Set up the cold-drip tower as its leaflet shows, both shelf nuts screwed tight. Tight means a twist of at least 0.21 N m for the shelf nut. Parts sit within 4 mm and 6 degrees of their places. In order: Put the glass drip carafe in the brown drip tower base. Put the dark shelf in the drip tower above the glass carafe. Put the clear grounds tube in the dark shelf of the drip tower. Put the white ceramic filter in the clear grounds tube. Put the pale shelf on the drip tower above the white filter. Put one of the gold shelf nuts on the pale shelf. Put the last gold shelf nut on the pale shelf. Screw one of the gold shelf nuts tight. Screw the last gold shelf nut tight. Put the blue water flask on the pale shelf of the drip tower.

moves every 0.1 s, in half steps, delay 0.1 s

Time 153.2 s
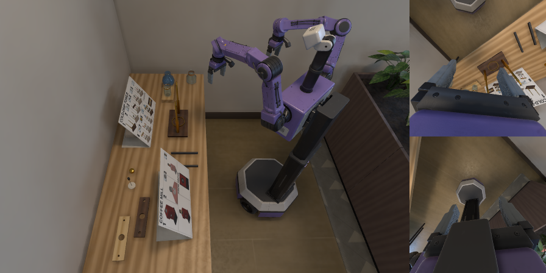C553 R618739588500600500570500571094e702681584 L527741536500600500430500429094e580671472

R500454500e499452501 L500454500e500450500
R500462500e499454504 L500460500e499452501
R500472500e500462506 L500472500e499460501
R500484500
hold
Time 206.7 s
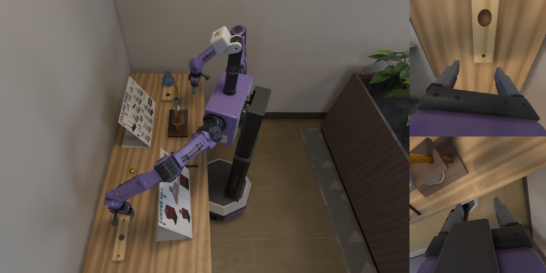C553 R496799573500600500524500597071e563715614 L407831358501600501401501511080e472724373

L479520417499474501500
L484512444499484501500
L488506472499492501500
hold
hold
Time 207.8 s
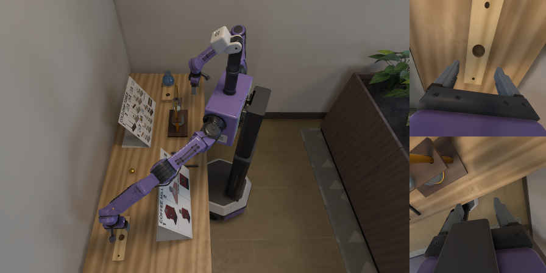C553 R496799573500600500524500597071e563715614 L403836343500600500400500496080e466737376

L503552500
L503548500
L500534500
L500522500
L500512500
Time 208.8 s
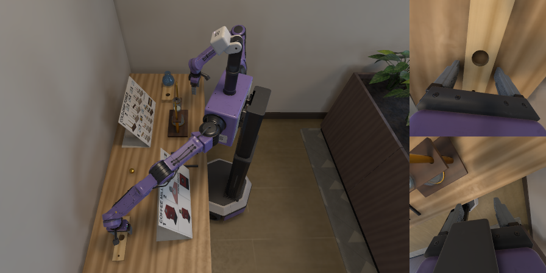C553 R496799573500600500524500597071e563715614 L404848344500600500400500496080e463747380

hold
hold
hold
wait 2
L500488500
L500472503
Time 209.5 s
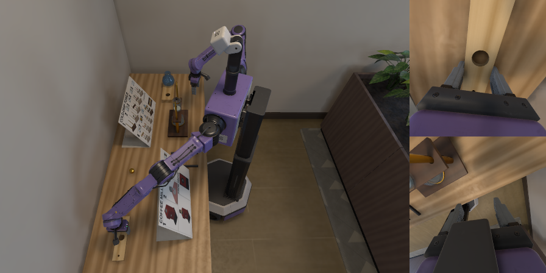C553 R496799573500600500524500597071e563715614 L404848343500600500400500496058e463747380

L499448507500504500500
L495430517500510500500
L486420539500522500500
L476418563500534500500
L471422580500542500500
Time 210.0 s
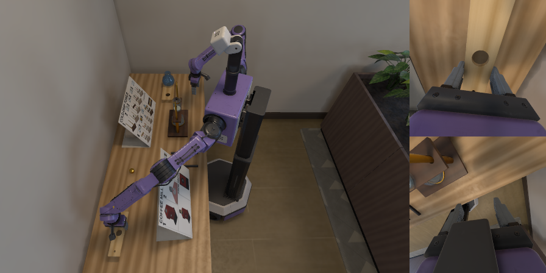C553 R496799573500600500524500597071e563715614 L402836348500600500400500504058e466736377

L472426589500546500500
L476430593499546499500
L478434597501546499500
L480436600501546499500e500458511
L483438602501546499500e502464510
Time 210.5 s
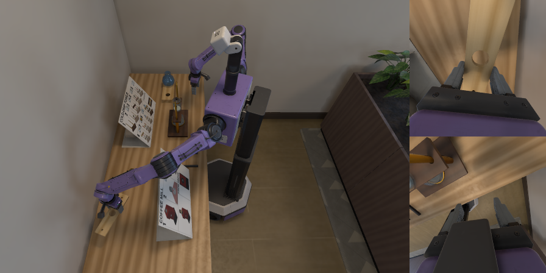C553 R496799573500600500524500597071e563715614 L397821366500600500406500535058e468723377

L488440604500546500500
L490442604500546500500
L492444605500546500500
L496446606500548500500
L498446608501548499500
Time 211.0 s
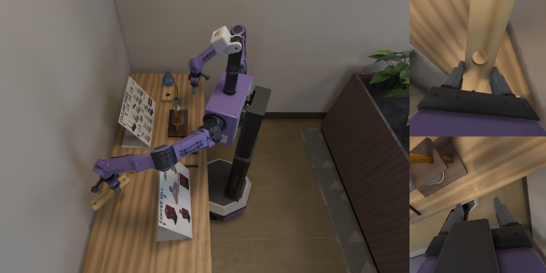C553 R496799573500600500524500597071e563715614 L394808388500600500424500565058e468714380

L500448608501546499500
L505450609501546499500
L508452609500546500500
L510452609500546500500
L512452610500544500500e490478531
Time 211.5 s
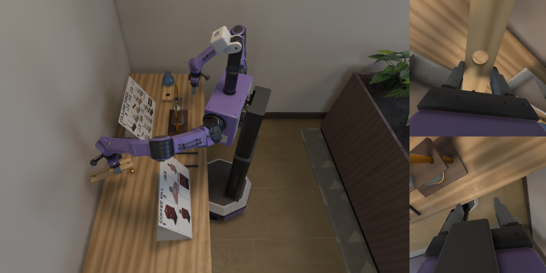C553 R496799573500600500524500597071e563715614 L395797413500600500453500588058e466707387

L515454610501546499500
L518458610501546499500
L519460608503546500500
L523460610501546501500
L523460610501546501500
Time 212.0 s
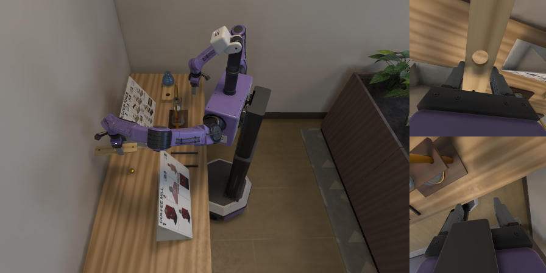C553 R496799573500600500524500597071e563715614 L399786440500600500490500600058e464702395

L526460610500546500500
L529462609500546500500
L532464609500546500500
L534466609501546499500
L537466609501544499500
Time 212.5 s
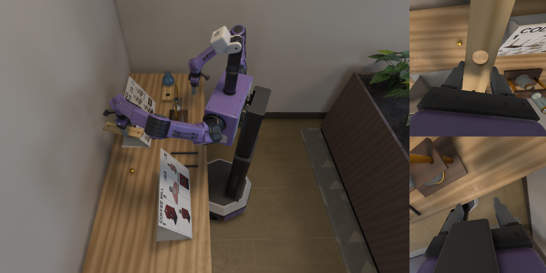C553 R496799573500600500524500597071e563715614 L405778464500600499526501596058e461697406

L539468608501544499500
L539468608501544501500e489496556
L540470606501546501500
L543472606501546501500
L546472606501546499500
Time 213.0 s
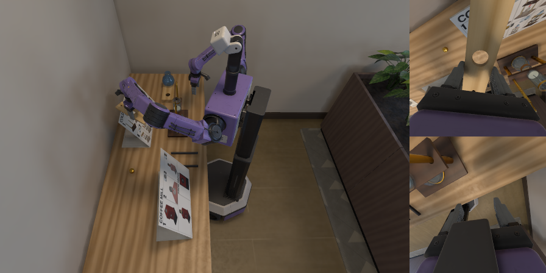C553 R496799573500600500524500597071e563715614 L414771488500600499558501581058e459695419

L549474606501546499500
L550474605501546499500
L553476604501546501500
L554478603501546501500
L557480603501546501500
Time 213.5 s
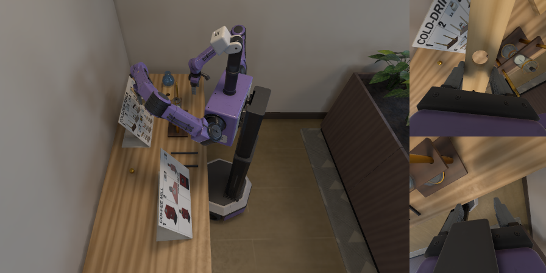C553 R496799573500600500524500597071e563715614 L425765512500600499583500555058e458695435

L558480601501546499500
L560482600500546500500
L562484600500546500500
L562486597501544501500
L558492585503540500500
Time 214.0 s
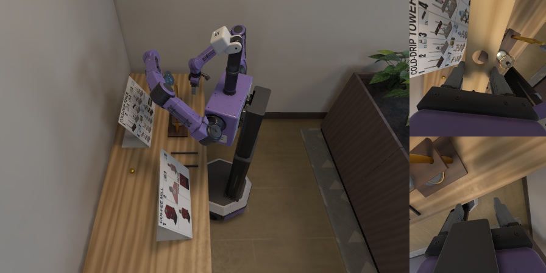C553 R496799573500600500524500597071e563715614 L438761534500600499597500522058e461697453

L549496568503532500500
L530500542501520499500
hold
hold
hold
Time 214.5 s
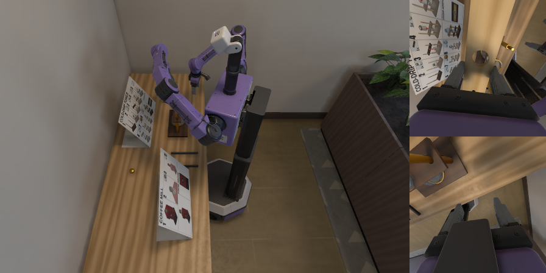C553 R496799573500600500524500597071e563715614 L446760546500600500600500504058e465701464

hold
hold
L503510503
L503520503501502501500
L503520503
hold
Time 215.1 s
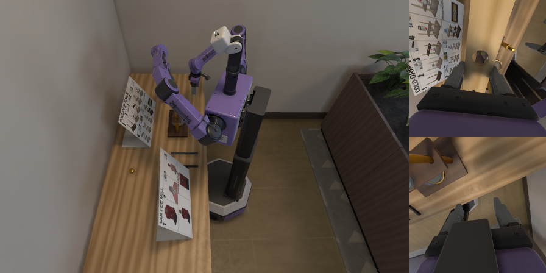C553 R496799573500600500524500597071e563715614 L446762546500600500600500504058e465701464

L500500500500500500500
hold
hold
L510500493
L519500482
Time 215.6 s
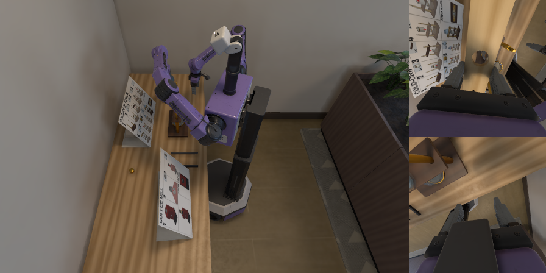C553 R496799573500600500524500597071e563715614 L446763546500600500600500503058e464701465

L539498465e493476461
L557498452e493468446
L570498440
L573500437
L563500444
